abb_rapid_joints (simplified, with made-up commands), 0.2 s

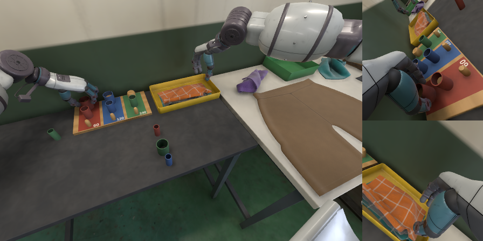R joints 113 79 -85 110 66 -57 37, 718 -461 128, 0 0 -100, 100 0 0, 52, tips 21 22 153, 30 94 154, 6 94 154. L joints 106 30 -76 71 102 -59 -67, 893 48 58, 26 -3 -97, 7 100 -2, 40, tips 21 -27 153, 29 -86 154, 6 -89 155. Torso joints 383. Head -32 49. Camera 219 -41 530, 56 -35 -75, -52 -85 0
T_ROB_R: MoveAbsJ [113.0,79.5,-85.1,109.9,66.4,-56.6,37.0], v10, fine, tool0;
T_ROB_R: g_MoveTo 51.8;
T_ROB_R: Set_thumb [21.4,21.8,153.0];
T_ROB_R: Set_index [29.9,94.1,154.5];
T_ROB_R: Set_middle [5.8,94.0,154.1];
T_ROB_L: MoveAbsJ [105.6,30.1,-76.2,71.0,101.9,-59.5,-66.8], v10, fine, tool0;
T_ROB_L: g_MoveTo 39.7;
T_ROB_L: Set_thumb [21.2,-27.5,153.4];
T_ROB_L: Set_index [29.4,-86.2,154.4];
T_ROB_L: Set_middle [6.0,-89.0,154.8];
Set_torso [382.6];
Set_head [-31.5,48.7];

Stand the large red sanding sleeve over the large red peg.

T_ROB_R: g_MoveTo 52.2;
T_ROB_R: Set_thumb [21.3,22.1,153.0];
T_ROB_R: Set_index [29.9,93.7,154.4];
T_ROB_R: Set_middle [5.9,93.5,154.1];
T_ROB_L: g_MoveTo 51.7;
T_ROB_L: Set_thumb [21.2,-20.4,153.4];
T_ROB_L: Set_index [29.4,-94.3,154.4];
T_ROB_L: Set_middle [6.0,-95.7,154.8];
